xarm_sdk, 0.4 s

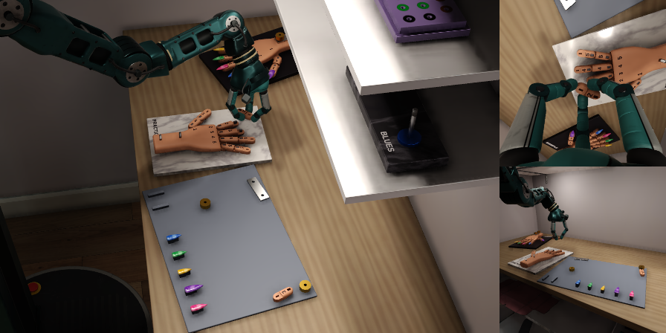R 573 164 110, -4 -2 -100, -71 71 1, 19, tips 0 -18 152, 15 9 152, -15 9 152. Base. Camera 336 -1238 1389, 12 69 -72, 99 -16 0
arm.set_servo_cartesian([572.6, 164.2, 110.0, 179.3, -2.4, -135.1])
arm.set_gripper_position(110)
arm.move_thumb(0.0, -18.5, 151.9)
arm.move_index(15.0, 8.7, 152.0)
arm.move_middle(-15.3, 8.8, 151.8)
base.move(0.0, 0.0, 0.0)

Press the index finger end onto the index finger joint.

arm.set_servo_cartesian([572.9, 206.3, 108.5, 177.5, -1.4, -100.3])
arm.set_gripper_position(27)
arm.move_thumb(0.0, -13.9, 149.9)
arm.move_index(8.4, 4.7, 148.7)
arm.move_middle(-8.6, 4.8, 148.5)
base.move(0.2, 0.0, 0.0)
